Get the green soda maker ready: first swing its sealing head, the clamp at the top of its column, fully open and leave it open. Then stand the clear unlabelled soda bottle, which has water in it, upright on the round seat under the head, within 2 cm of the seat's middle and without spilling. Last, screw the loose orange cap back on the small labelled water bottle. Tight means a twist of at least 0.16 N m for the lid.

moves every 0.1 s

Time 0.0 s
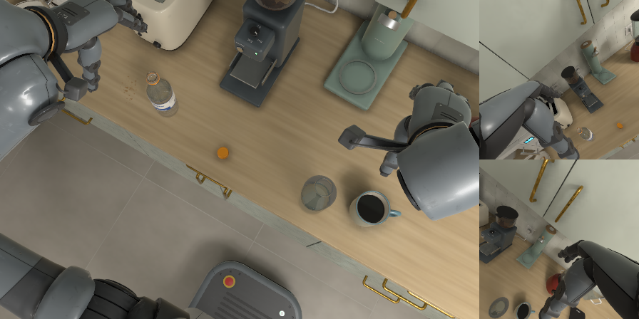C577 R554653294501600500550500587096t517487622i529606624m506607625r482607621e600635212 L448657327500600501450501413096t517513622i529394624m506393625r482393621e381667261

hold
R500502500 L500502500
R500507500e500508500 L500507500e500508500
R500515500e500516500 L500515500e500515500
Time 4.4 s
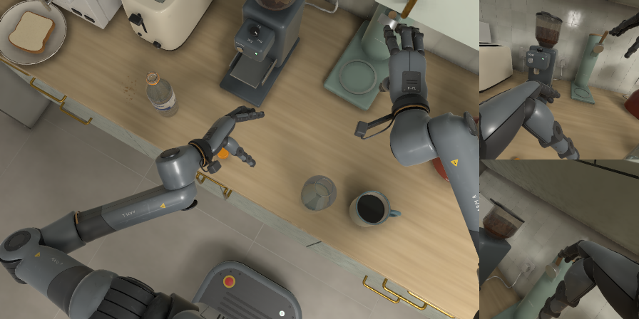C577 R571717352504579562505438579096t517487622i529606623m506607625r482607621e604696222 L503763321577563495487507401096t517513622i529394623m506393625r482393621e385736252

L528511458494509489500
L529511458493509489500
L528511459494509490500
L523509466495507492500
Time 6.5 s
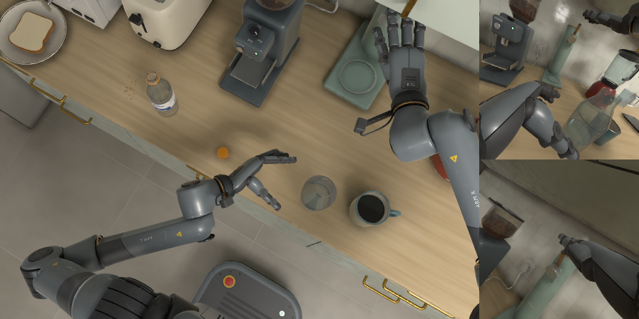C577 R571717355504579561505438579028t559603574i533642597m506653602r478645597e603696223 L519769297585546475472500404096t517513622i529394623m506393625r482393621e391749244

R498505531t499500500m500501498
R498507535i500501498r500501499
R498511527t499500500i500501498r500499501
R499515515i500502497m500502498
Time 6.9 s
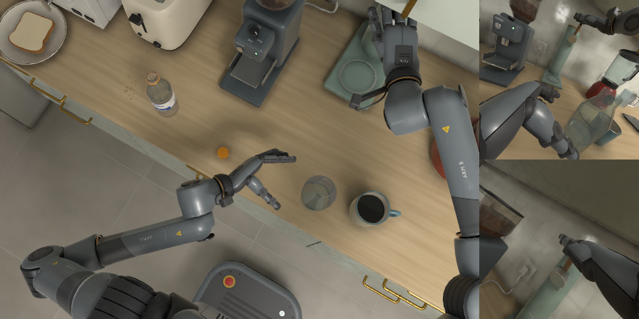C577 R570720366504579561505439579027t558603574i533641599m506652603r478645596e594697233 L519769298585546475472500404096t517513622i529394623m506393625r482393621e391749244

R500517506m500501498r500499501
R500519501i500503497
R497523495m500500499
R493530490i500503497
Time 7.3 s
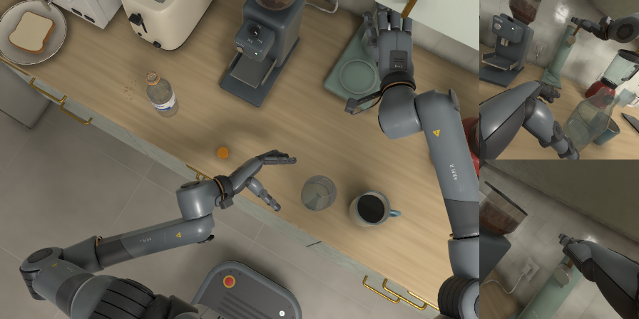C577 R569725367504578563505437578029t558603574i533642597m506655599r478644597e593700234 L519768297585546475472501404096t517513622i529394623m506393625r482393621e391748244

R493533488i500502497
R493534488
R494534490
R495535491i500501498m500497503
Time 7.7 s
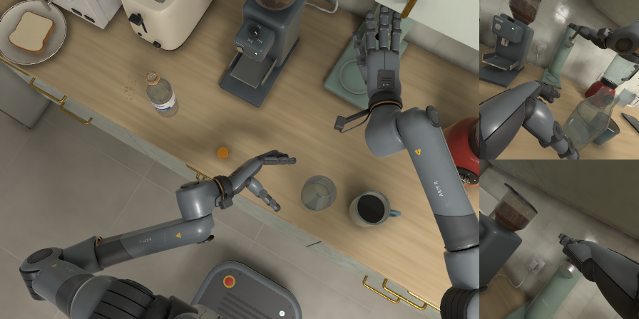C577 R565734360504577564504436577029t558603574i533642598m506656597r478644597e596706230 L518768297585546475472501404096t517513622i529394623m506393625r482393621e391749244

R495536492i500501498m500496503
R496536493i500501498m500496504
R497537495m500495504
R498536497
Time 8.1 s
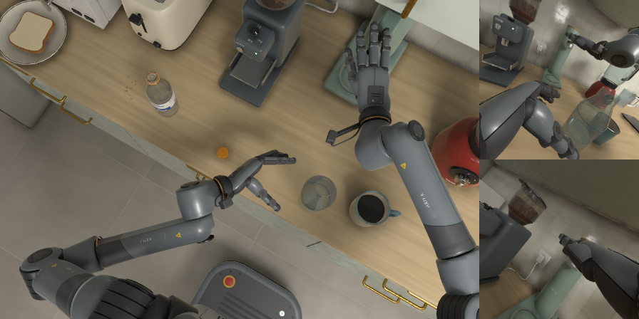C577 R563743357504577564504436577028t558603574i533640600m506656598r478644597e597714227 L518768297585546475472500404096t517513622i529394623m506393625r482393621e391749244

R499535498m500497502
R500534500m500495503
R501527501m500495505
R501521502m500494506r500498502
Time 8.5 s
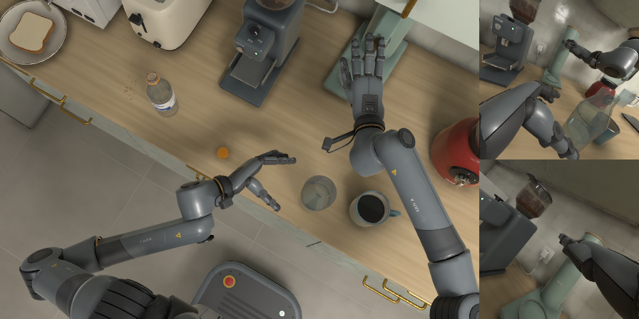C577 R562752355505577564504436576027t558603574i533640600m506654597r478648592e597720226 L518768297585546475472501404096t517513622i529394623m506393625r482393621e391749244

Rm500495507
Rr501496505
Rm500495507r501493509
Rm500495507r501493509
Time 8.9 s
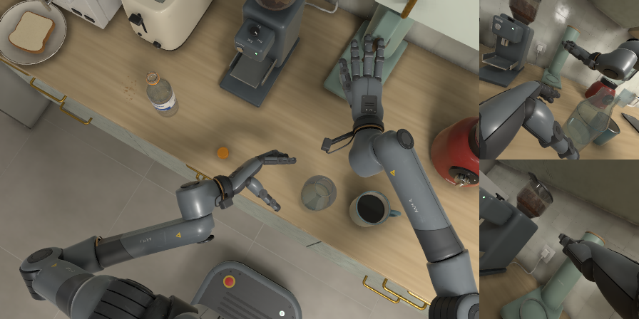C577 R562753355505576564504436576027t558603574i533640600m506653599r478648592e596721226 L518768297585546475472501404096t517513622i529394623m506393625r482393621e391749244

R502510502m500495507r501494508 L502502502t500498501i500502501m500503500r500503500
R502502502m500495507r501493508 L511503499t500496501i500504501m500505500r500505500
R501491502m500495507r501491509 L522505495m500505500r500505500e516517503
R501477502m500495506r501492509 L531505491t500497501i500503501e524525503
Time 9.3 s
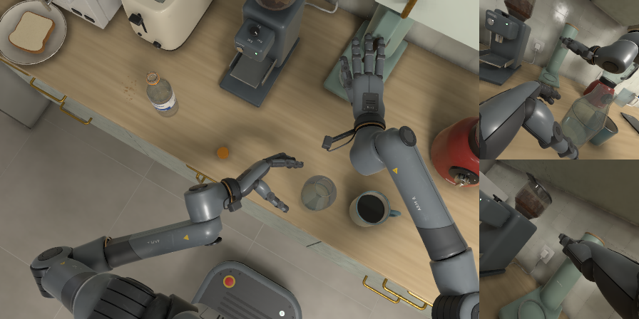C577 R562750356505578563505437578025t558603574i533640600m506648606r478642599e597719226 L525770295585546475472500404095t517509623i529398625m506398625r482398621e395752244

R501466498m500501500 L535505489e531528500
R500460485m500504496r500501499 L534503488m500501500e531525499
R499459471m500505495r500504496 L529501489i500501500e528520499
R503464465498501501500r499505495 L522501491
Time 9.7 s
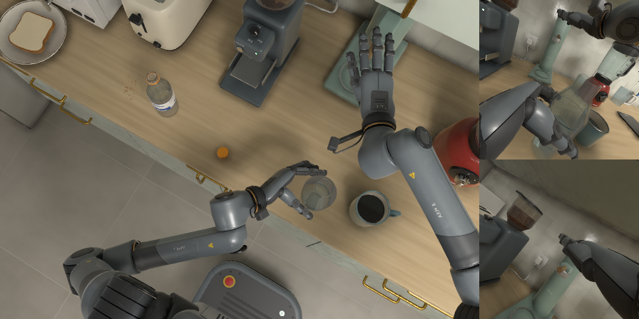C577 R562733348504579562505438578026t558603574i533640600m506652603r478642600e602709223 L538771291585546475472500404092t517508623i528400625m506399625r483398621e407763244

R509470464496502501500 L516501494
R520478466493502501500 L509501498
R530486467490503501500
R536492467488504502500r500500499
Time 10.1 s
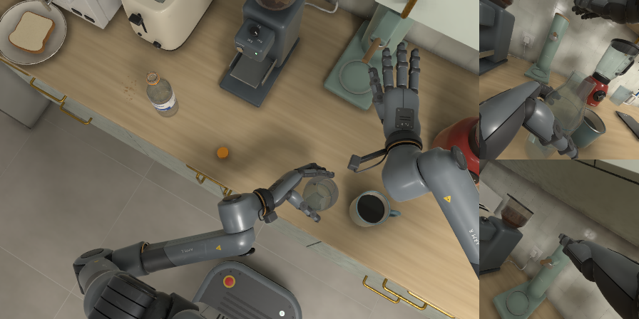C577 R570725335505584554509446583027t558603574i533640600m506653602r478644597e610700211 L542771290585546475472500404093t517508623i529399625m506399625r483398621e412766244

R535494468488504502500 Li500501500
R522497479492503501500r500500499
R508499492
Li500501500
